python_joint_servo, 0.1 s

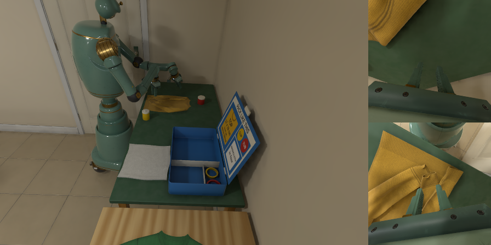R joints 24 9 -45 107 145 147 -27, 354 -56 829, -3 4 -100, -34 94 5, 30. L joints 45 -18 -24 52 133 96 20, 595 31 831, 37 18 -91, -34 94 5, 30. Torso joints 358. Base. Camera 94 -1465 1597, 29 75 -59, 95 -32 5
right.servo_j([0.426, 0.158, -0.779, 1.872, 2.528, 2.561, -0.474])
right.gripper.move(0.030)
left.servo_j([0.792, -0.313, -0.416, 0.901, 2.314, 1.681, 0.357])
left.gripper.move(0.030)
torso.move(0.358)
base.move(0.000, 0.000, 0.000)

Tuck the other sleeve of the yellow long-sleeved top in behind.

left.servo_j([0.794, -0.313, -0.415, 0.898, 2.314, 1.681, 0.357])
base.move(0.000, 0.008, -0.057)
